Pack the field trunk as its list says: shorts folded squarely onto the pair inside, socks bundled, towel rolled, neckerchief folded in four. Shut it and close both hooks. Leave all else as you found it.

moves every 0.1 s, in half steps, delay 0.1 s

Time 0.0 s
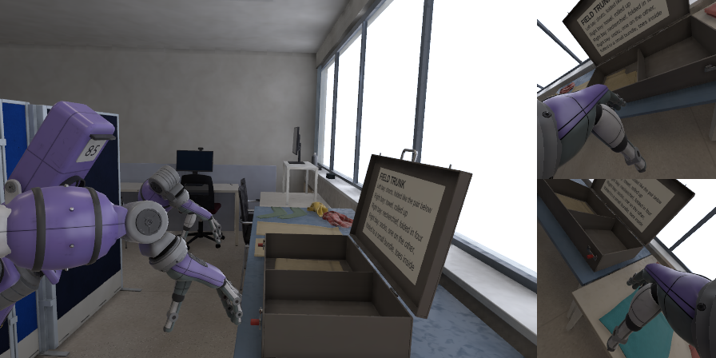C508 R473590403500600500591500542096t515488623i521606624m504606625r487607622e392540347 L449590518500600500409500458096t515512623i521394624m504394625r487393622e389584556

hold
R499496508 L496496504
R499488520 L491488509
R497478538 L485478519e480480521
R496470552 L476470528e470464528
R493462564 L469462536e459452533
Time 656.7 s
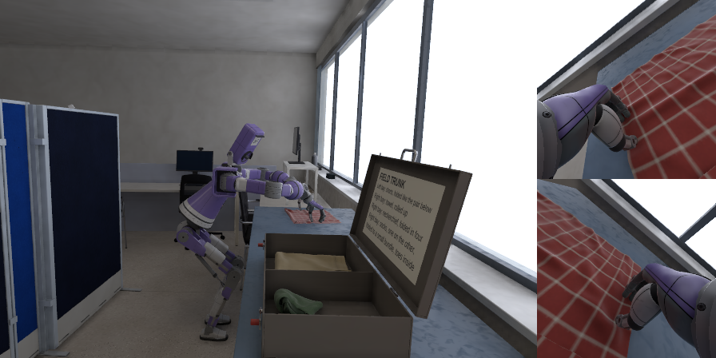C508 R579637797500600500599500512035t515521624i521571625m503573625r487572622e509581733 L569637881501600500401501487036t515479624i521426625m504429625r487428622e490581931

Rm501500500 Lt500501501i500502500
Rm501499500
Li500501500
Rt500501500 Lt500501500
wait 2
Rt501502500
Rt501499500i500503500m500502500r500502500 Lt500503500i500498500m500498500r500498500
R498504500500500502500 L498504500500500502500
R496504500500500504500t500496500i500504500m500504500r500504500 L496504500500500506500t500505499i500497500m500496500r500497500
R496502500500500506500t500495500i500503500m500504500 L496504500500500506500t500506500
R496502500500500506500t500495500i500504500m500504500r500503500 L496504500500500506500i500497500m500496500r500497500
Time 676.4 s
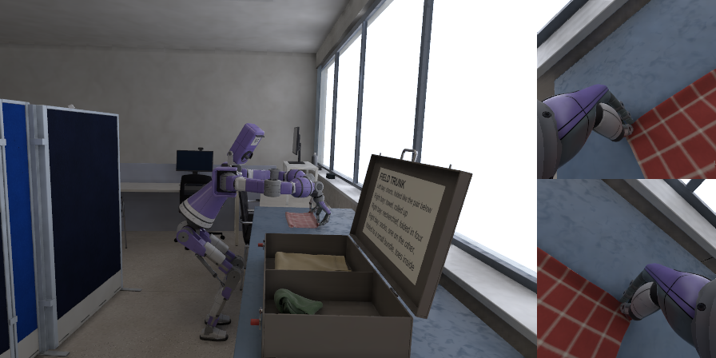C508 R580635768466594500594534501000t515543623i521555626m504554624r487550622e508578731 L579635854466594500406466499000t515458623i522446626m504447624r487451622e513580901

R516500499500500494500t500502499i500496498m500501500r500504500 L514500499500500494500t501497499i499504498m500499500r500496500
R516502499501500492500t500492501i500504499m500506501r500511500 L514500499501500490500t500507501i499496500m500494501r500490500
R510500501501500490500t500493502i500503500m500505501r500508500 L508500501501500490500t500506501i500497500m500496501r500492500
R508498501501500490500t500486502i500510500m500509501r500508499 L506500500501500490500t500512502i500491500m500491501r501492499
R508498501501500490500t500494501i500504501m500503501r500503500 L506500500501500490500t500504501i500496500m500498500r500496500
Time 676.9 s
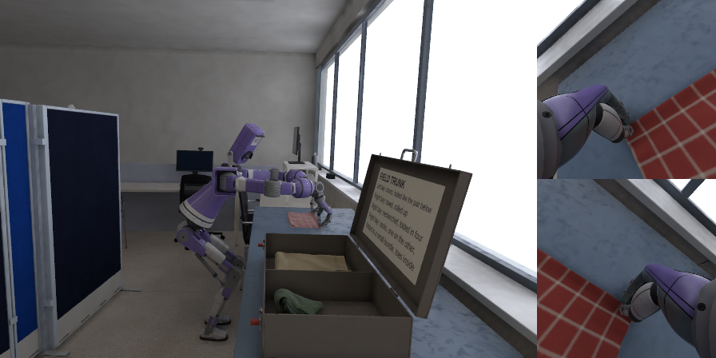C508 R583635768471596500596529501005t515538623i521557625m504558625r487558622e508578731 L582635854472596500404472499004t515462624i521444625m504442625r487443622e513580902

R506498500501500490500t500492500i500507500m500507500r500508500 L508498499501500490500t500507500i500493500m500494500r500492500
R506498500501500490500t500499500i500501500m500501500r500503500 L508498501501500490500t500501500i500499500m500499500r500497500
R508498501501500490500t500494500i500506500m500507500r500507500 L506498500501500490500t500506500i500494500m500493500r500493500
R508498501501502490500t500498500i500502500m500502500r500502500 L506498500499500492500t500502500i500499500m500498500r500499500
R508498501499500490500t500493500i500507500m500507500r500507500 L508498501499500492500t500507500i500493500m500494500r500493500
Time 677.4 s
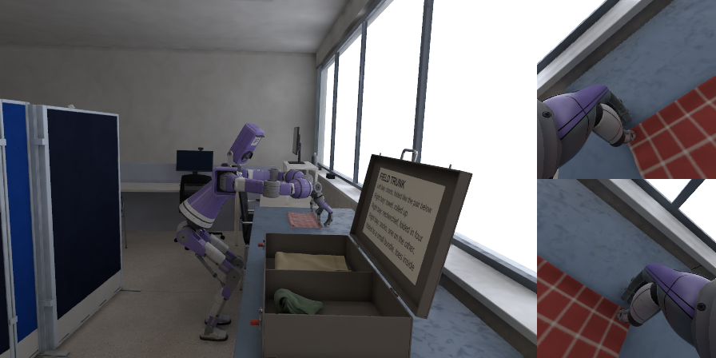C508 R585634768480598500598520501021t515529625i521565625m504565625r487565621e506579729 L584634855480598501402480499018t515470625i521436625m504436625r488436621e512580903

R506496500499500492500t500499500i500501500m500501500r500501500 L508496501501500490500t500501500i500499500m500499500r500499500
R502486498501498492500t500494500i500506500m500506500r500506500 L504486500501502492500t500506500i500494500m500494500r500494500
R500472500500494494500t500490500i500510500m500510500r500510500 L500472500500504494500t500510500i500490500m500490500r500490500
R498458500500490494500e493478489 L498456498498508494500t500511500i500489500m500489500r500489500e495476512
R496450504501488492500t500499500i500499500m500499500r501500500 L494448498499510492500t501500500i500501500m500501500r500501500
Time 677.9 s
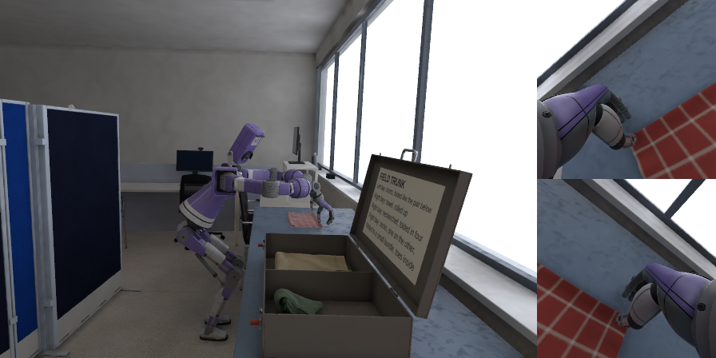C508 R587631768488599500599512503037t515521625i521573625m504574625r487574622e505578727 L586631855487599501401487500035t515478625i521428626m504428625r488428622e511579905

R493450510501484492500t500498500i500501500m500501500r500501500 L484450493499514492500t501502500i500499500m500499500r500499500
R489460515500480494500t500493500i500507500m500506500r500507500 L475460486500520494500t500506500i500494500m500494500r500494500
R489474517502474496500t500489500i500511500m500511500r500511500 L471474482500526496500t500512500i500487500m500488500r500487500
R489484519502470496500 L469484482498530496500
R488488521502470496500 L465488479498532498500r500495500
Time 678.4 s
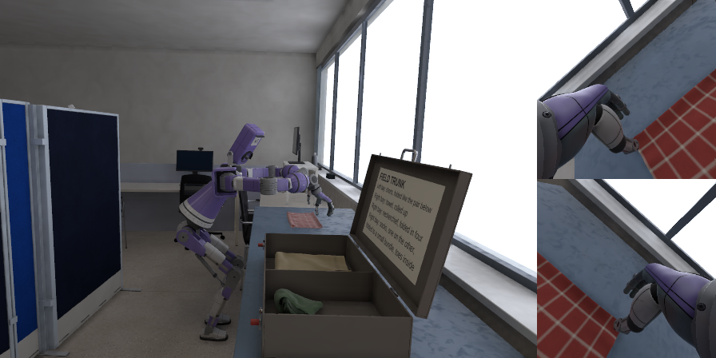C508 R585620771494600499598506520057t515511625i521583626m504583626r487584622e502574724 L581620852494600502402494516054t515488625i521418626m504418626r488417622e508575910

R484488523502470498500 L462488477498534498500m500498500
R484488523502470498500i500501500 L460486475498534498500
R484486525502468498500 L460486477498532498500e489494515
R484486527500468498500 L458486475498534498500e489494515
R486488527500470496500 L460488475498534498500e491494511
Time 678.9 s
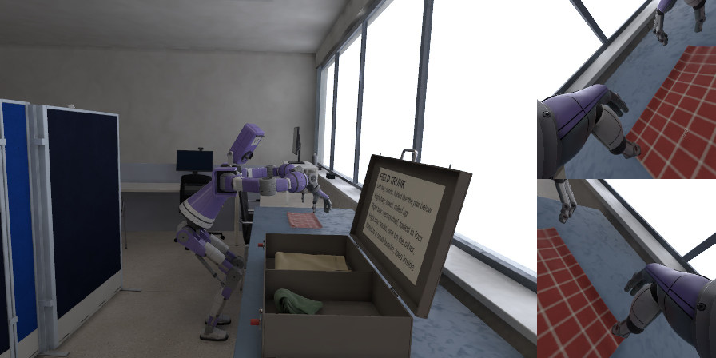C508 R581617777497600499589503546065t515507625i521587626m504586625r488587622e501575722 L571617846497600502411497545065t515493625i521413626m504413626r487413622e505575916

R486490527502470496500 L462490475498532498500e491500511
R488490527502468498500 L464490473498532498500
R488494529502468500500 L464494471498532500500
R490496529502470500500 L466494471498532500500
R492498529500470498500e515500517 L468496470500532500500
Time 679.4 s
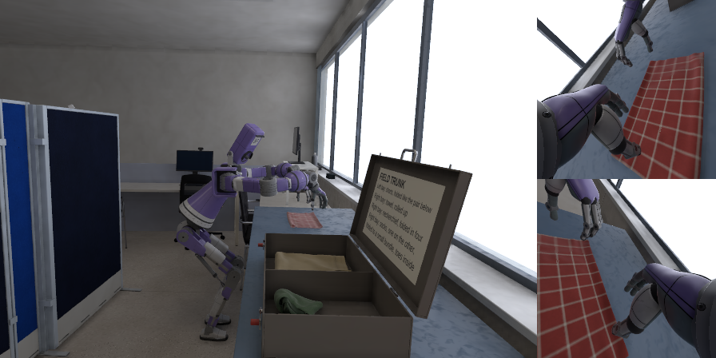C508 R578614785499600500571501570065t515506625i521587626m504586625r488587622e503576724 L561614839500600501428500570065t515493625i521413626m504413626r487413622e503575918

R494498530500468500500e517498521 L470498468500532500500
R494500530500466500500 L473500464500532500500
R496500530500466500500 L473504464500532502500
R496502530500468500500 L475504464500530502500
R498502534500468500500 L477504464500532500500
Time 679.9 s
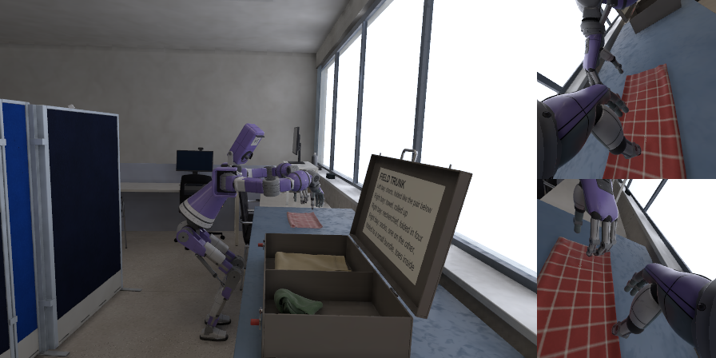C508 R576614793500600500548500588065t515506625i521587626m504586625r488587622e507576729 L553614830501600501452500587065t515493625i521413626m504413626r487413622e505576915

R498506534500468500500 L477504462500532500500
R498504532500468500500 L477504464500532500500
R496504532500468500500 L475504462500532500500e516502473
R496504534500468500500 L475504464498532502500e516502473
R498504530500472500500 L478502468500528502500
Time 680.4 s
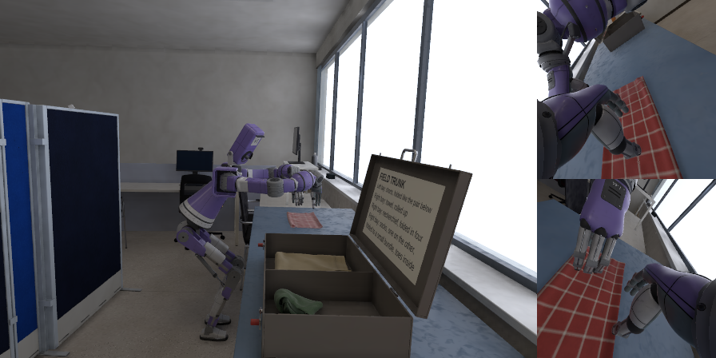C508 R575615801500600500520500598065t515506625i521587626m504586625r488587622e512578739 L547615821501600501479500598065t515493625i521413626m504413626r487413622e509578909

R498502524500476500500 L482502475500522500500
R499500516500482500500 L485500479500516500500
R499502510500488500500 L491502487500510500500
R500502506 L497502492500506500500
hold
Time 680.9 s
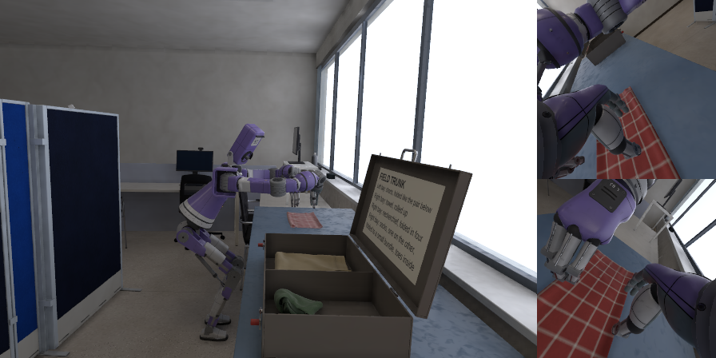C508 R575615807500600500499500600065t515506625i521587626m504586625r488587622e516579747 L542615814500600500498500600065t515493625i521413626m504413626r487413622e512579903

L500500500
hold
Rt500502500i500498500m500497500r500497500 L500500502t500498500i500502500m500503500r500503500
R498502494498504500500t500504500i500496500m500495500r500495500 L505502508500496500500t500496500i500504500m500505500r500505500
R495504486498506502500t500504500i500496500m500495500e493496483 L511504517502494500500i500504500m500505500
R492506475498510502500t500504500i500495500m500495500r500495500e486494469 L516506525502490500500t500496500i500504500m500505500r500505500
